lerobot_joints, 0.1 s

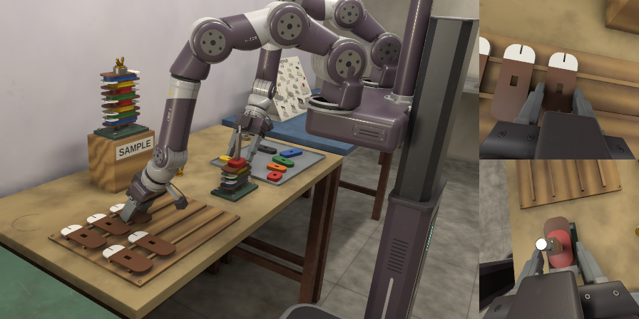R joints -31 52 16 107 -67 -31 9, 353 111 897, -1 54 -84, 100 1 -1, 57. L joints 44 63 29 78 -58 -26 16, 455 453 808, 54 0 -84, -1 -100 0, 49. Torso joints 804. Base. Camera -276 1169 1347, 48 -80 -35, -84 -53 7
{"right_j1.pos": -31.3, "right_j2.pos": 51.9, "right_j3.pos": 16.3, "right_j4.pos": 106.9, "right_j5.pos": -66.6, "right_j6.pos": -30.6, "right_j7.pos": 8.8, "right_grip.pos": 60, "left_j1.pos": 43.8, "left_j2.pos": 63.3, "left_j3.pos": 28.9, "left_j4.pos": 77.9, "left_j5.pos": -58.1, "left_j6.pos": -26.1, "left_j7.pos": 15.8, "left_grip.pos": 52, "t1.pos": 804.0, "forward.pos": 0.0, "left.pos": 0.0, "turn_left.pos": 0.0}

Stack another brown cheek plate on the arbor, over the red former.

{"right_j1.pos": -30.4, "right_j2.pos": 50.4, "right_j3.pos": 16.3, "right_j4.pos": 108.4, "right_j5.pos": -67.3, "right_j6.pos": -30.7, "right_j7.pos": 8.7, "right_grip.pos": 60, "left_j1.pos": 43.8, "left_j2.pos": 61.3, "left_j3.pos": 29.0, "left_j4.pos": 79.6, "left_j5.pos": -58.2, "left_j6.pos": -26.0, "left_j7.pos": 16.1, "left_grip.pos": 42, "t1.pos": 804.2, "forward.pos": 0.0, "left.pos": 0.0, "turn_left.pos": 0.0}
